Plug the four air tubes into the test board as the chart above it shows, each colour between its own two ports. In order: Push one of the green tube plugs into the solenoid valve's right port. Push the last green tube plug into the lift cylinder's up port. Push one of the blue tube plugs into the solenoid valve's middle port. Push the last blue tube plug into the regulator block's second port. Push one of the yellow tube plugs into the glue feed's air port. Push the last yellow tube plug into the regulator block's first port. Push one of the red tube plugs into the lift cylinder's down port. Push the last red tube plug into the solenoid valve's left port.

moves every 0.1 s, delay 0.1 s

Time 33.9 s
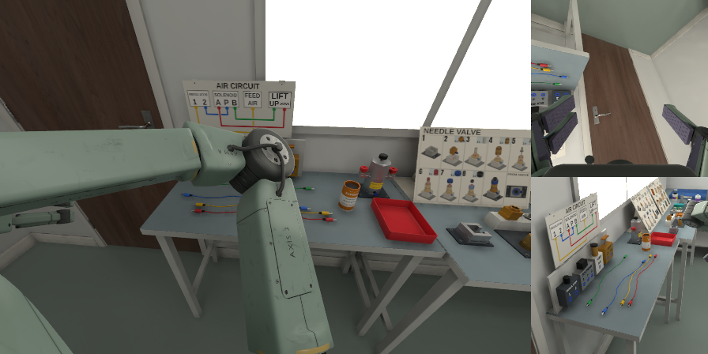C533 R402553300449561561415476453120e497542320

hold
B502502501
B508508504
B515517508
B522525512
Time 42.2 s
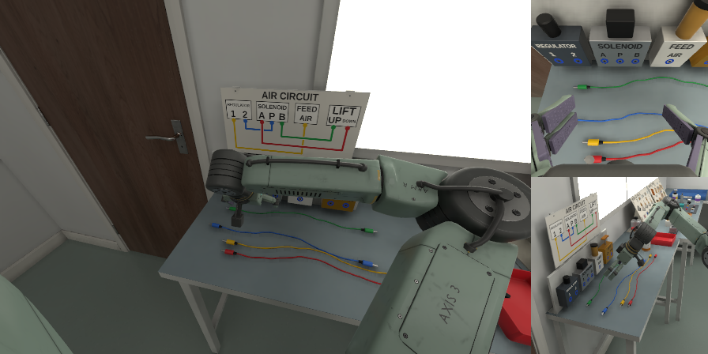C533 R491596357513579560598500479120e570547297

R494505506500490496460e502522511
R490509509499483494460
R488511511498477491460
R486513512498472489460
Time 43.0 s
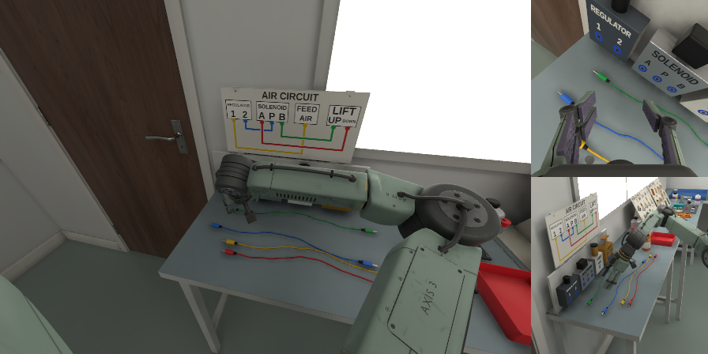C533 R481605366495581558589477540067e570558302

R485515513498468489464e496509507
R487515511498472490500
R489514509498475490500
R492512506498481493500
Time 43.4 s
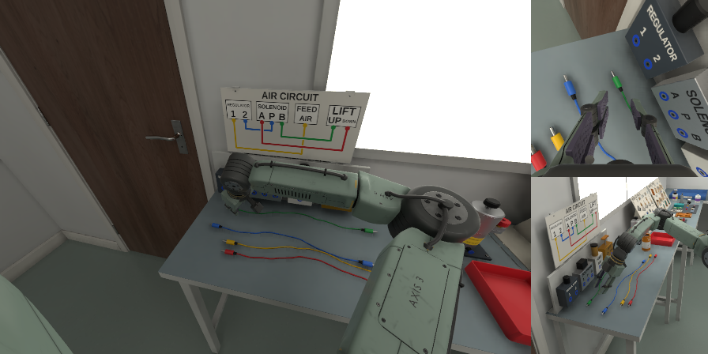C533 R475611371485585550559467574031e568561305

R495508504499486495500
hold
R500501500
R500500500500500500500
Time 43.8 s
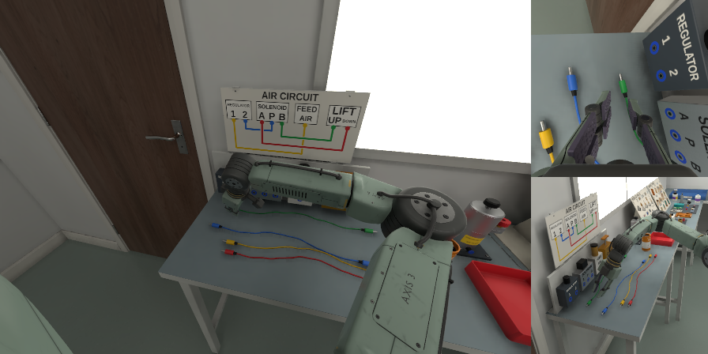C533 R473614372482587546544465583026e567563307

hold
hold
R500501504494497498500
R499502509489494495500
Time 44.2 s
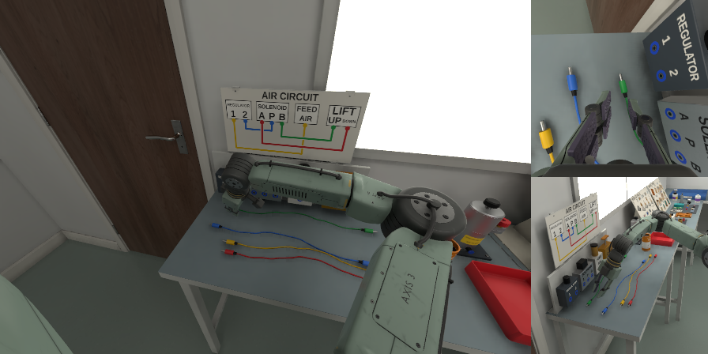C533 R473614373482587546543465583027e567563307

R498504513486492494500
R498505515484492494500e474500519
R498507516484492494500e471502520
R497509516484492494500e467503521
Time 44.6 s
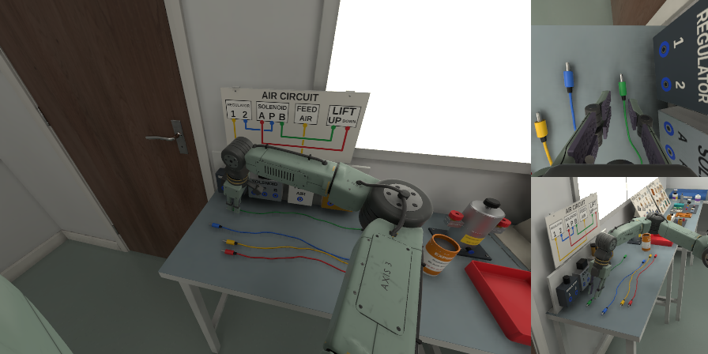C533 R473616378486596524531481593027e559564314

R498513511485492494500
R499514507487493495500
R499515503492495496500
R500514501
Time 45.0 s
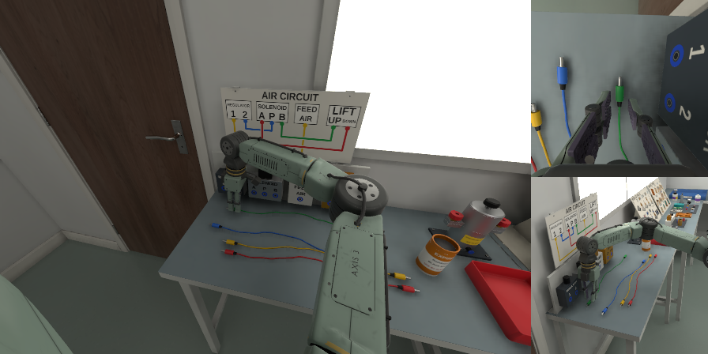C533 R472621382492600502519500598027e546566322

R500511500
R501507500
R500503500
R500503500
R500503500500501500474
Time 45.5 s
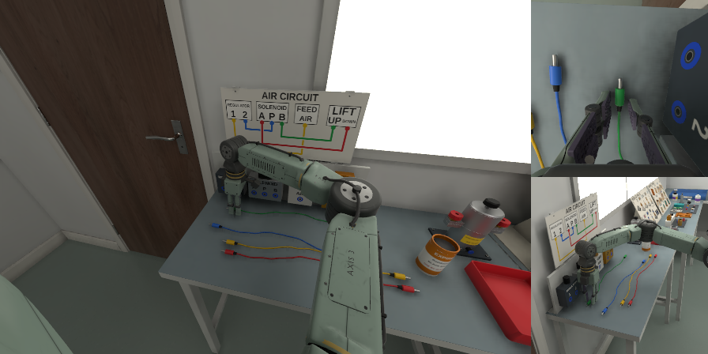C533 R472625383493600501518500598026e544569323

hold
hold
hold
hold
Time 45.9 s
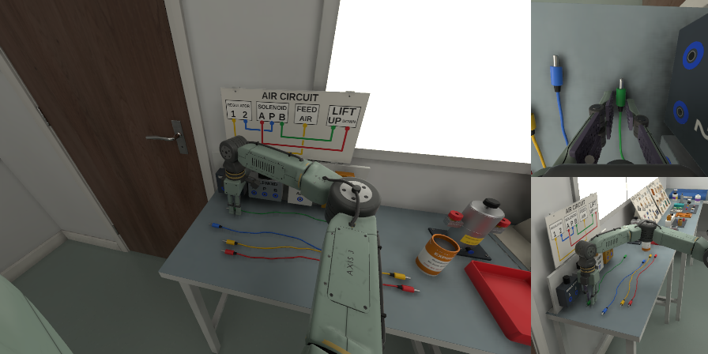C533 R472625382494600501519500598014e544569323

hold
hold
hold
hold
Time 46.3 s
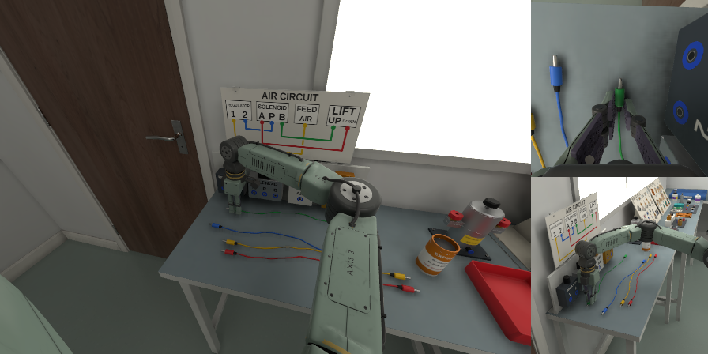C533 R472625382494600501519500598012e544569323

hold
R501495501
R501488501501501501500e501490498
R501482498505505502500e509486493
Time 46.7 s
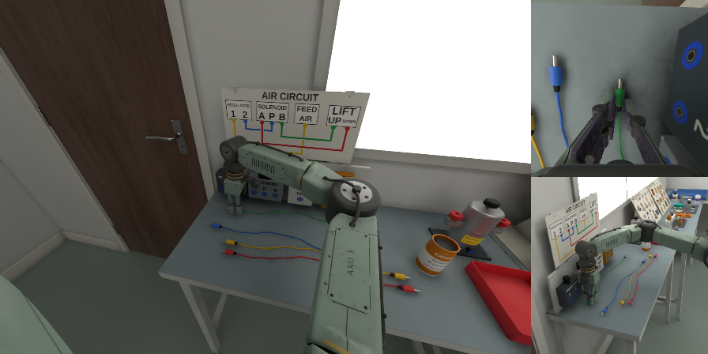C533 R472625382494600501519500598012e544569323

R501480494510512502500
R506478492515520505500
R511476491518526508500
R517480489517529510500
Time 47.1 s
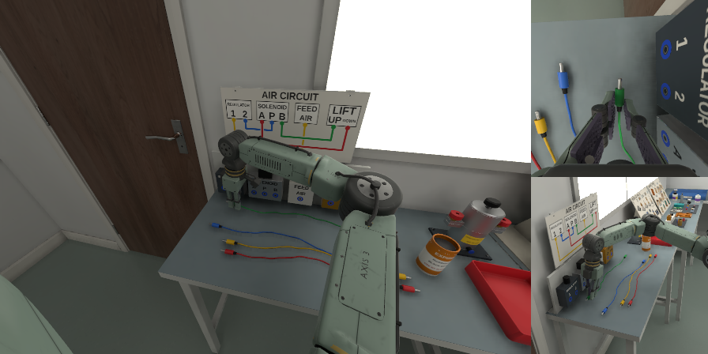C533 R473616381491598516535488593014e552562318

R521485489515530512500e536487469
R525490489510531513500e531491471
R527493488504532514500e526495474
R528497488497534513500
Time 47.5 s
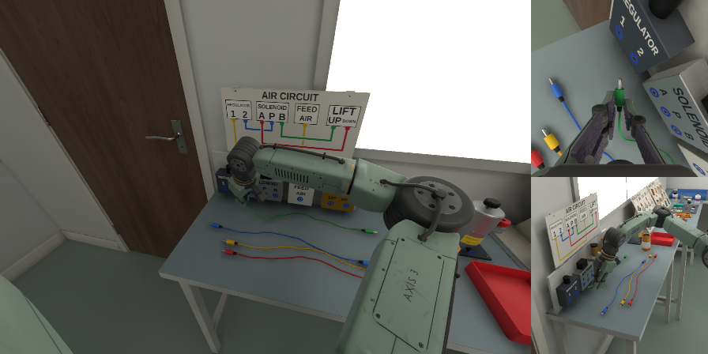C533 R482609376489590542573479565013e567557305

R529500489491534511500
R529503490485532508500
R529505492482530506500e501497498
R527507495480528503500e495496504
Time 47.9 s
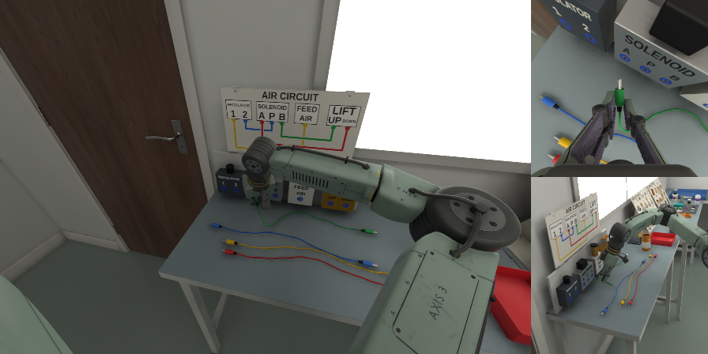C533 R494609371493593537597497524012e573557299

R524508499481526501500e491496508
R518508504484520500500
R513507508488514499500
R507504511493508499500
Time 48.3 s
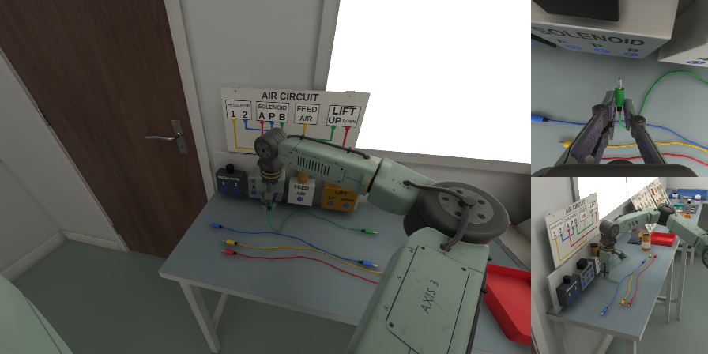C533 R504612371499599513599502487012e570556301

R504502513
R502500510
R502500507
hold
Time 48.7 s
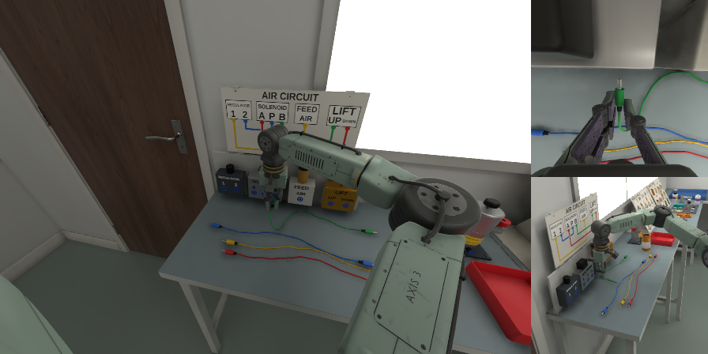C533 R506613375501600506598500480012e567557305

hold
hold
R500499503497500500500
R501499506493500501500
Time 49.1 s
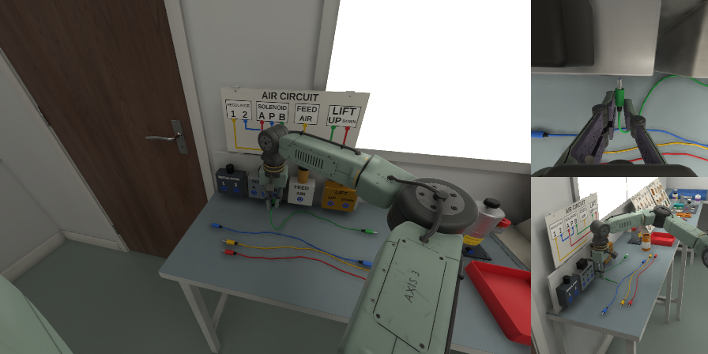C533 R506613376501600506598500480012e566557306

R501500506
R501500505
R501499505
R501500507
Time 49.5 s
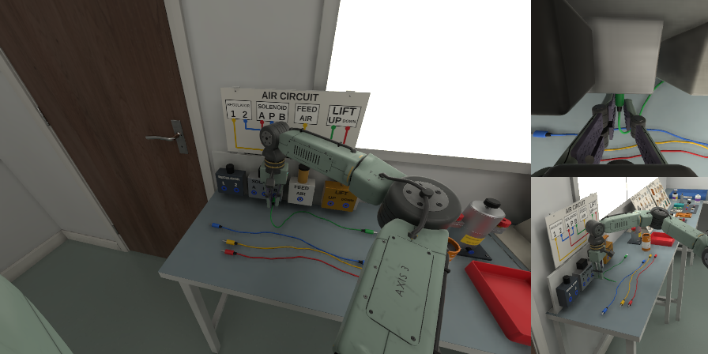C533 R507613378500600500598500480012e564559309

R502501509
R502500510
R502500511502500500500
R502500511
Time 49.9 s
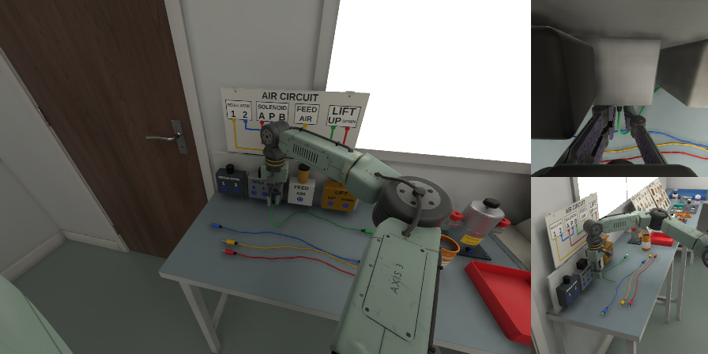C533 R507613381500600499598500480012e562559310

R502500511e497497501
R503500512
R503500513
R503500514
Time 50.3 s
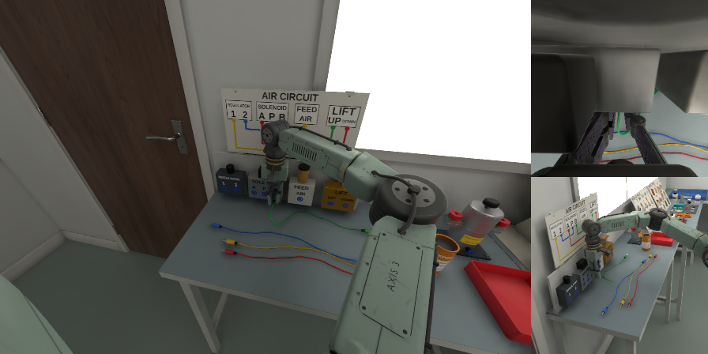C533 R507613382500600498598500481012e561559311

R503500512
R503500513
hold
hold
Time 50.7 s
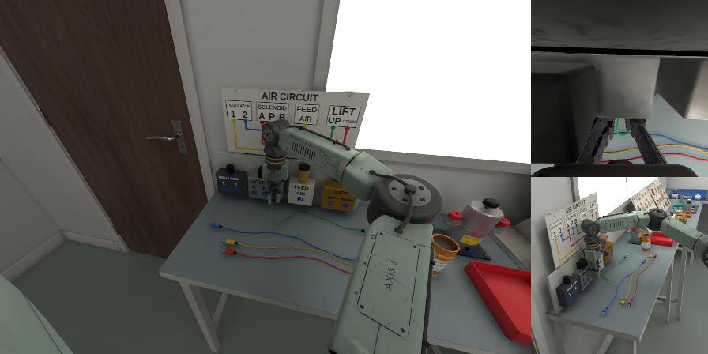C533 R507613384500600497598500481012e560559312

R502500507
R501500502504501500500
R500500500
R500500499
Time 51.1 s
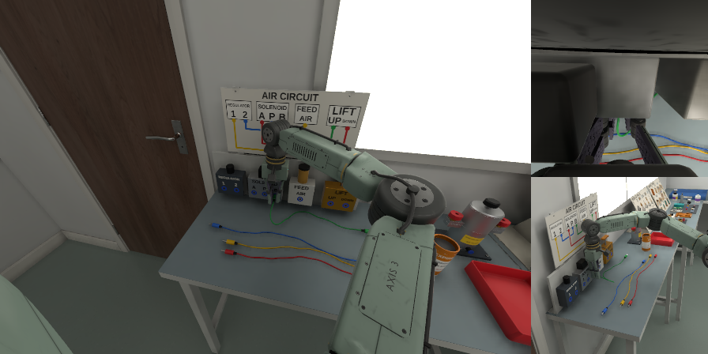C533 R507613383500600499598500481012e561559311

hold
hold
R500500500500500500514
hold
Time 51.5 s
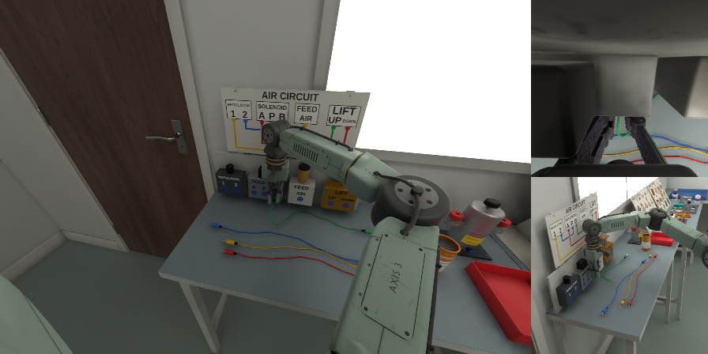C533 R507613383499600500598501480012e561559310

hold
hold
R500499499
R499494498
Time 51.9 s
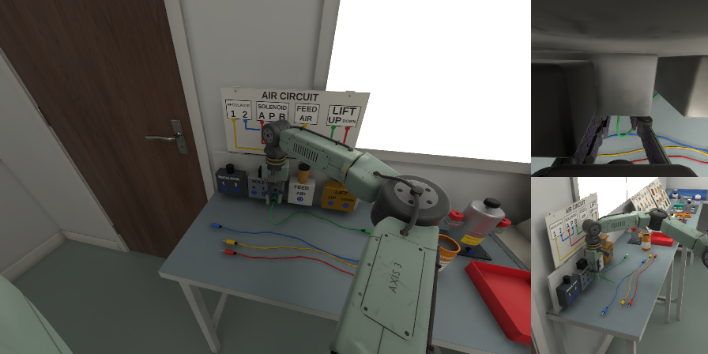C533 R507613383499600500598501480026e561559310

R500489496
R504486491503503499500
R511485486507508499500e518485479
R523486481512513499500e530485466
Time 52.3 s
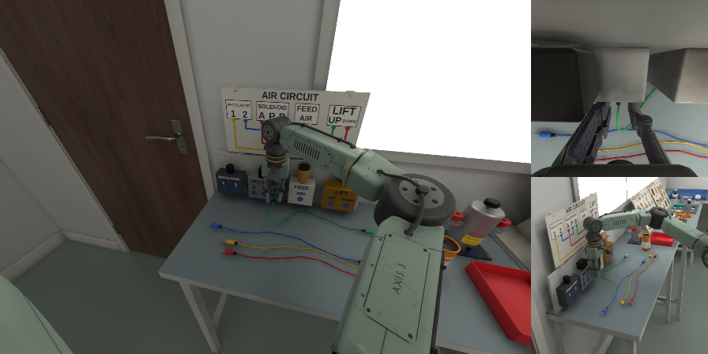C533 R508609381500600502598500479026e563557308

R535487476516518499500e542498455
R545491474519522500500
R551494475520525502500
R555497474520526503500
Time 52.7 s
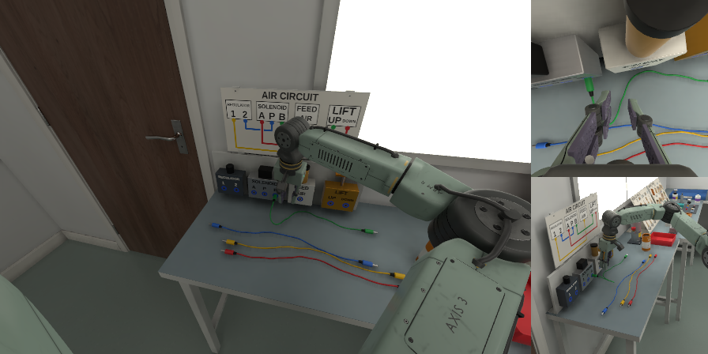C533 R521604372504597523590506456026e579554290

R556500475518527504500e531506434
R556502476515529505500e523507439
R556504476513530506500e517510444
R557507476510531507500e512512451
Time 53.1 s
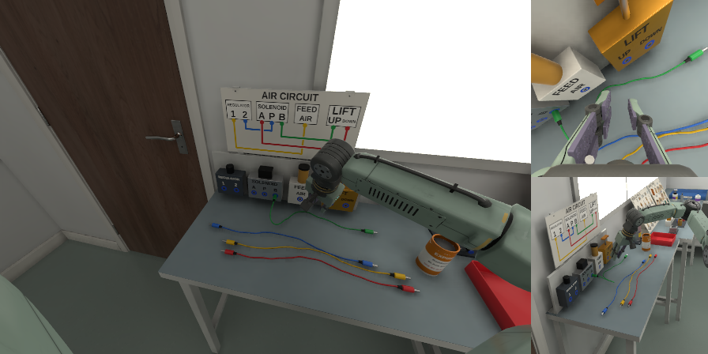C533 R545603361513588545565527429026e593557263

R556509477506532507500e508510460
R549513480502529507500e504507472
R542515482500526506500
R530516487499520504500
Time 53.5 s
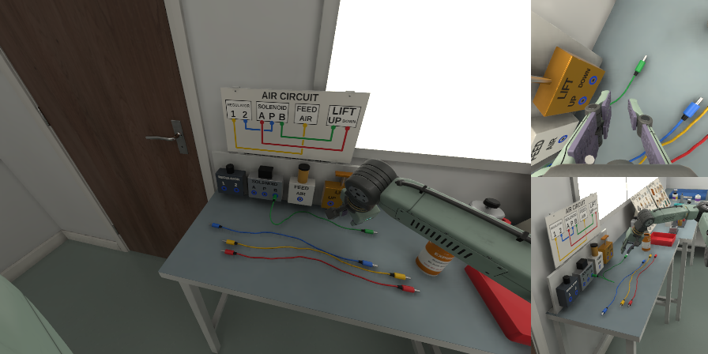C533 R567607352525585546526540412026e597562245

R517515493499514502500
R507510498499507500500
hold
hold
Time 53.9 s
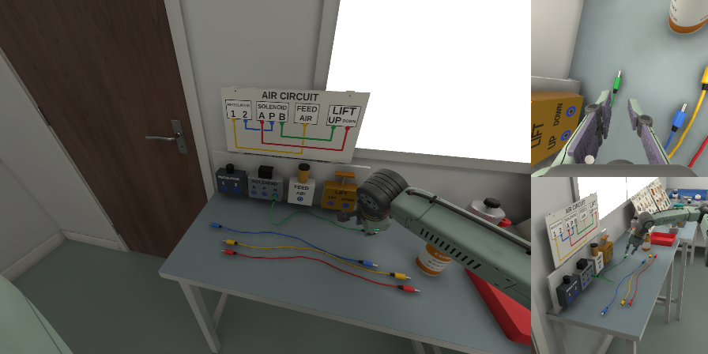C533 R576613348531587539504540408026e597564243

hold
hold
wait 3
R503501504495504504500
R506503508490507508500
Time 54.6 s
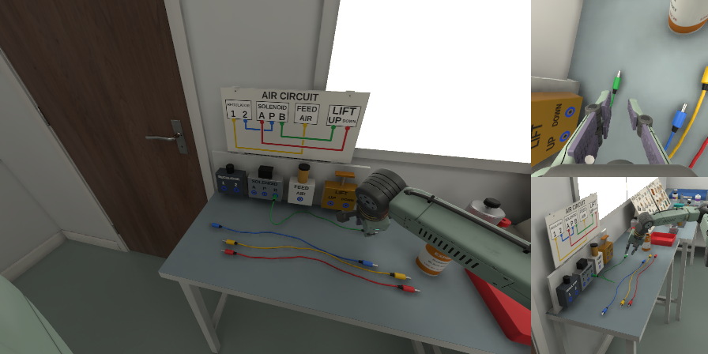C533 R576613348531587539505539408026e597564243

R508505513487508510500e497496530
R510506514487508511500e495498534
R511508515486508511500e495502534
R510511514487508511500e494506535
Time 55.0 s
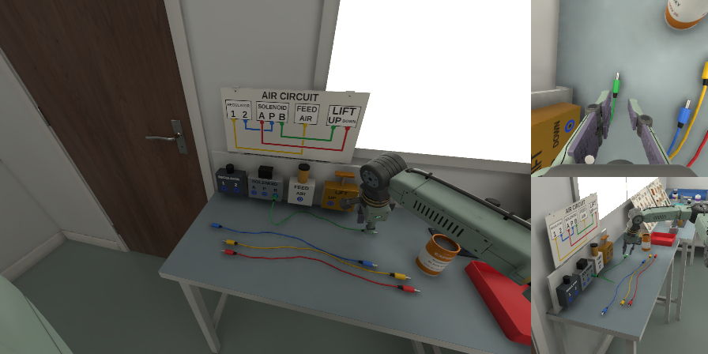C533 R579615353522595521490523403026e596563255

R507514511487508510500
R504515507489507509500
R502515503493505505500
R501514501
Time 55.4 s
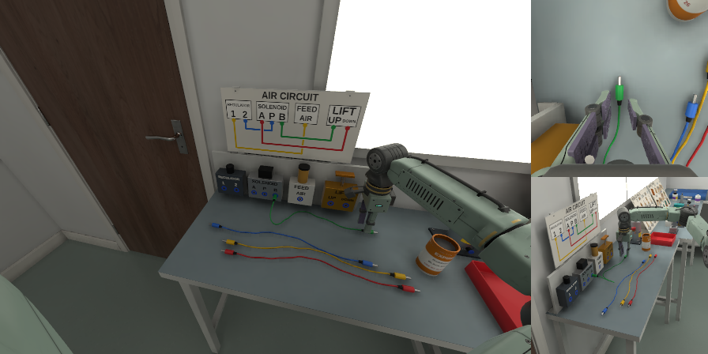C533 R583620358508600500477502403026e593566269

R501511500
R500507500
hold
R500502500
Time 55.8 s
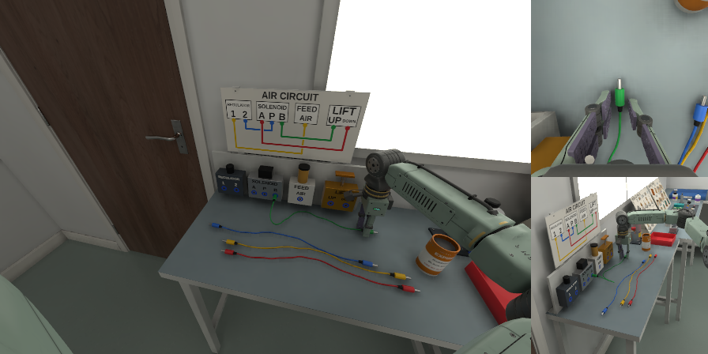C533 R583625358507600498475500403026e593569270

hold
R500502500500500500474
hold
hold
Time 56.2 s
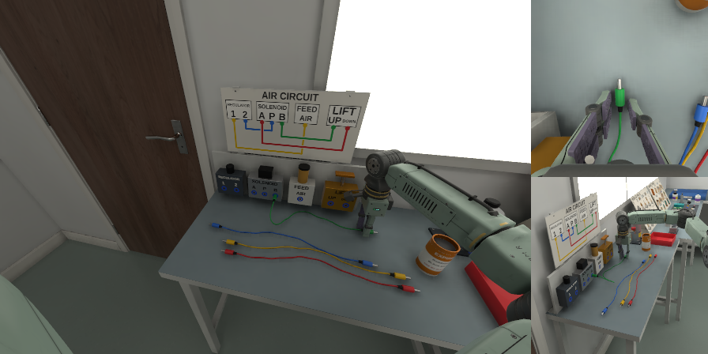C533 R583625358507600499475500403024e594569270

hold
hold
hold
hold
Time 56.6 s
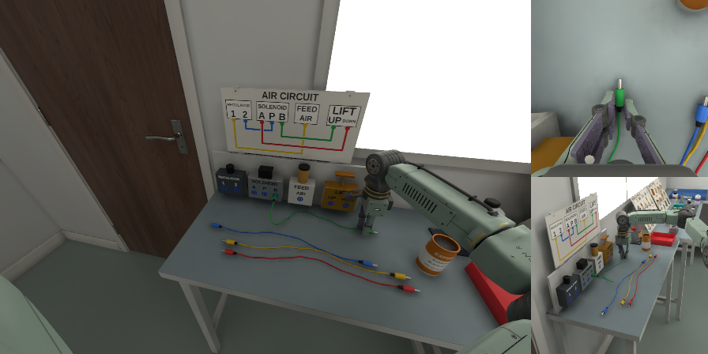C533 R583625358507600499475500403013e594569270

hold
hold
hold
hold
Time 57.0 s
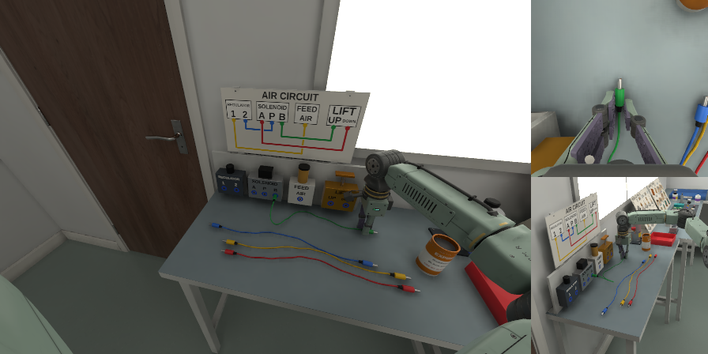C533 R583625358507600499475500403012e593569270

hold
R499494499
R499487499500499500500
R498483497503494498500e500487493
R497485494506489494500e503487482
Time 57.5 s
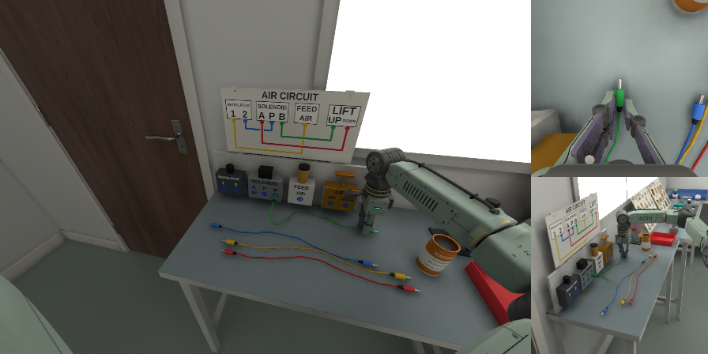C533 R583622358507600499476500403012e593568270

R493484492509482490500
R489483492510476487500
R485484493509473484500
R482486495507474484500e500486482
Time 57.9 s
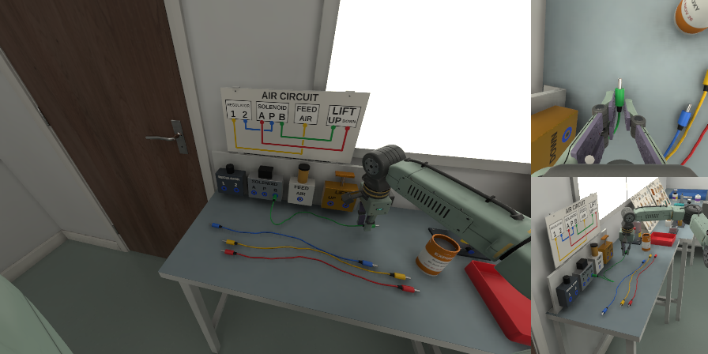C533 R580616355519597513501513401012e595563260

R479489497503473484500e497484491
R478490498499472483500e496485498
R477494499494473485500e494485507
R477496501489473488500e492485515
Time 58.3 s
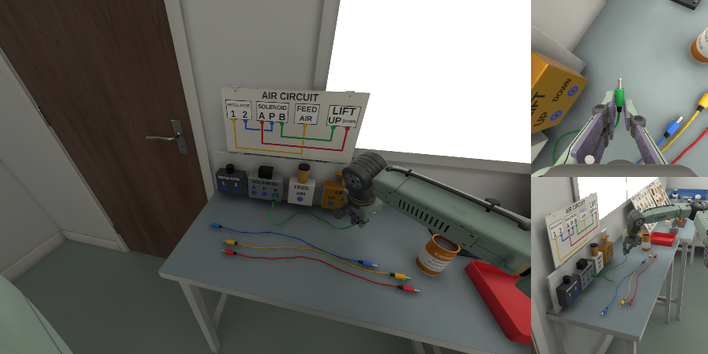C533 R572610353533590529543513411012e594557256

R476498503484473491500e493495524
R476499505481474494500e494507532
R478502507480476497500
R479504510479476499500
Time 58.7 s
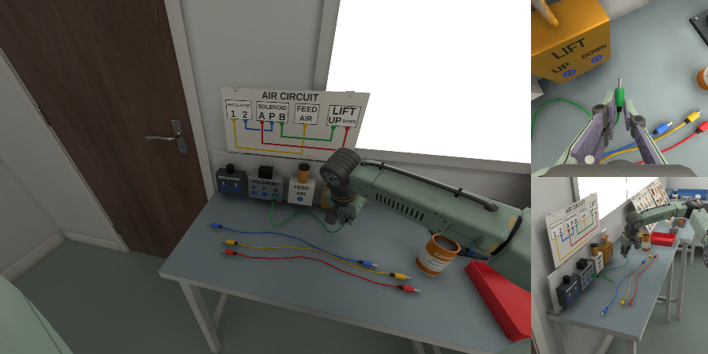C533 R562609354535590524574489434012e591555265

R483505512480477501500
R487506513481479503500
R494507512486484503500e488496522
R498505512490488503500
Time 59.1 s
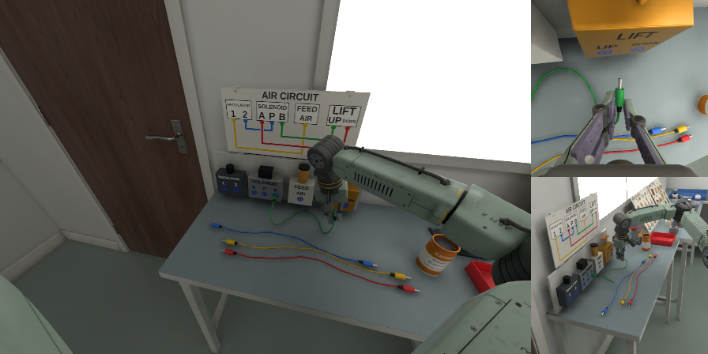C533 R554611359529595508591475468012e587556279

R502502513495493501500
R503502513
R503501511
R501500507500500500500
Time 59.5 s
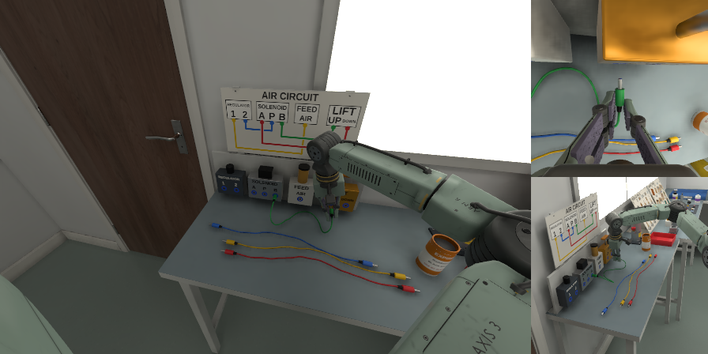C533 R554613364526596501595474481012e583556285

R501499504
hold
R500500500
hold
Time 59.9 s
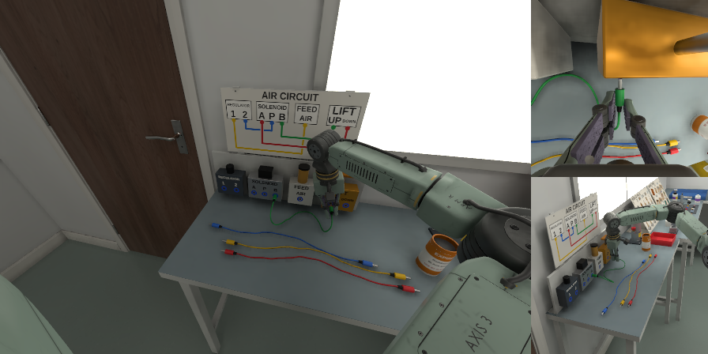C533 R555613366526596501595474481012e582556286

R500500500
R501500503
R501500506500499500500
R501501508
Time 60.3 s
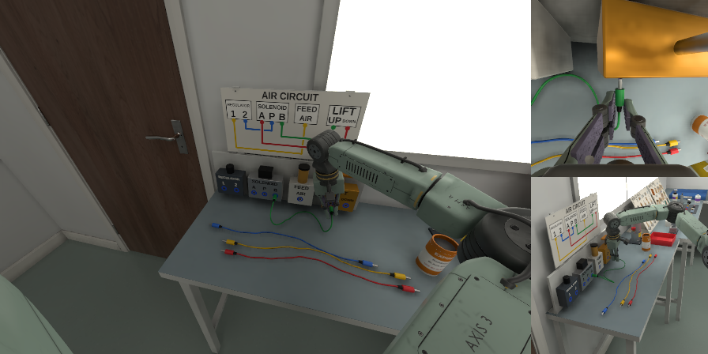C533 R555613366526596501595474481012e582556286

R502500508
R502500508501500500500
R502500509
R502500510
